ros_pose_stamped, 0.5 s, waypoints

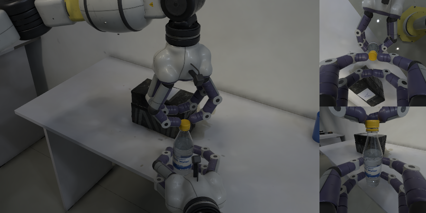R 748 9 78, 49 83 -26, 86 -51 0, 50, tips 29 -37 234, 29 39 234, -29 39 234, -29 -39 234. L 760 39 206, 0 -4 -100, -94 33 -1, 23, tips 29 24 208, 29 -25 208, -29 -10 209, -29 10 209. Camera 271 -517 766, 49 66 -57, 80 -60 0
right_pose: {position: {x: 0.7481, y: 0.0092, z: 0.0780}, orientation: {x: -0.688, y: -0.394, z: -0.528, w: 0.302}}
right_gripper: {position: 0.0504}
right_thumb: {thumb_x: 0.0294, thumb_y: -0.0373, thumb_z: 0.2340}
right_index: {index_x: 0.0295, index_y: 0.0387, index_z: 0.2337}
right_middle: {middle_x: -0.0295, middle_y: 0.0390, middle_z: 0.2338}
right_ring: {ring_x: -0.0295, ring_y: -0.0388, ring_z: 0.2338}
left_pose: {position: {x: 0.7603, y: 0.0394, z: 0.2064}, orientation: {x: 0.579, y: -0.815, z: 0.014, w: 0.012}}
left_gripper: {position: 0.0234}
left_thumb: {thumb_x: 0.0294, thumb_y: 0.0241, thumb_z: 0.2077}
left_index: {index_x: 0.0295, index_y: -0.0249, index_z: 0.2083}
left_middle: {middle_x: -0.0295, middle_y: -0.0097, middle_z: 0.2086}
left_ring: {ring_x: -0.0295, ring_y: 0.0097, ring_z: 0.2086}

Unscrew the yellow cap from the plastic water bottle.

right_pose: {position: {x: 0.7487, y: 0.0093, z: 0.0781}, orientation: {x: -0.691, y: -0.391, z: -0.529, w: 0.300}}
right_gripper: {position: 0.0355}
right_thumb: {thumb_x: 0.0295, thumb_y: -0.0194, thumb_z: 0.2288}
right_index: {index_x: 0.0295, index_y: 0.0125, index_z: 0.2255}
right_middle: {middle_x: -0.0295, middle_y: 0.0101, middle_z: 0.2240}
right_ring: {ring_x: -0.0295, ring_y: -0.0113, ring_z: 0.2248}
left_pose: {position: {x: 0.7520, y: 0.0424, z: 0.1874}, orientation: {x: 0.701, y: -0.713, z: 0.001, w: 0.001}}
left_gripper: {position: 0.0079}
left_thumb: {thumb_x: 0.0295, thumb_y: 0.0104, thumb_z: 0.2035}
left_index: {index_x: 0.0295, index_y: -0.0021, index_z: 0.1999}
left_middle: {middle_x: -0.0295, middle_y: 0.0067, middle_z: 0.1987}
left_ring: {ring_x: -0.0295, ring_y: -0.0067, ring_z: 0.1987}
